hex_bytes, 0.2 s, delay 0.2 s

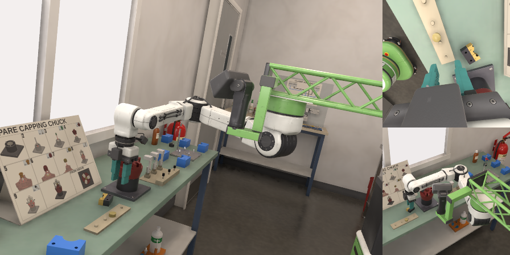R -175 437 1062, 1 100 0, -89 1 47, 34. Base. Camera 564, 3 20 98, 99 -17 0

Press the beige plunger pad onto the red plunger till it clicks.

86B7EA9298057F2763A3F800800800
